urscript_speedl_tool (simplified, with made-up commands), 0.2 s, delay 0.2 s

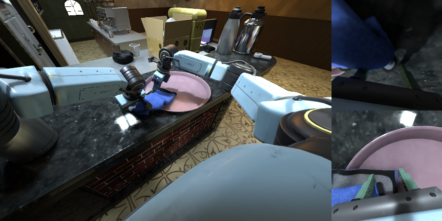R -54 376 559, -32 94 13, 39 1 92, 61. L -173 380 399, -30 90 32, -71 1 -71, 67. Camera 1398, 0 71 71, 100 0 0

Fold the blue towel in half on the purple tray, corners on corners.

right: speedl(in_tool([0.003, 0.000, 0.001, 0.03, 0.00, -0.01]), a=5)
right: rq_move(183)
left: speedl(in_tool([0.000, 0.004, 0.002, -0.01, 0.00, -0.02]), a=5)
left: rq_move(185)
